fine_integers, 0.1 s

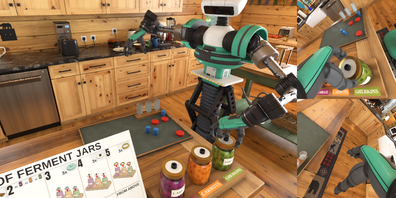R 431 -215 1271, 0 -1 -100, 100 -7 0, 96, tips 15 -12 123, 21 106 124, 4 106 125, -13 107 122, -28 104 102. L 412 449 1078, 0 0 -100, -31 95 -1, 65, tips 20 -7 124, 23 -87 125, 5 -85 125, -10 -42 56, -22 -42 51. Base. Camera 967 781 1547, -47 -75 -46, -85 53 1
43138,-21493,127135,23009,21378,-102,9600,1496,-1206,12305,2111,10566,12423,395,10633,12532,-1254,10670,12162,-2814,10437,10222,41211,44946,107835,-4992,30993,-82,6457,1960,-676,12439,2292,-8735,12494,509,-8531,12495,-1026,-4179,5650,-2167,-4187,5124,0,0,0

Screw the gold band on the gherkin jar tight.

43197,-21410,127154,23019,21389,-98,9600,1492,-1200,12307,2112,10562,12425,393,10631,12533,-1256,10666,12164,-2815,10434,10224,41209,45017,107350,-2286,31307,-205,5004,1406,-4589,11641,2190,-6369,12226,584,-6555,12092,-1018,-4281,5549,-2115,-4144,5139,-5,10,-1
